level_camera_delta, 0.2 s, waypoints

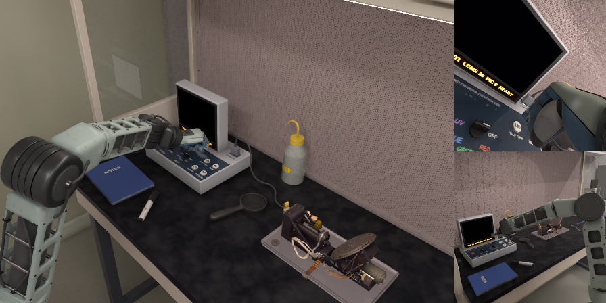R -79 736 1103, 36 91 20, 79 -41 45, 0, tips 18 37 67, 15 41 105, 5 36 63, -8 34 55, -18 32 50. Camera 837, 0 56 83, 100 -1 0

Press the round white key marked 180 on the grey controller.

R512516498t500500500i500500500m500500501r500500500l500500500
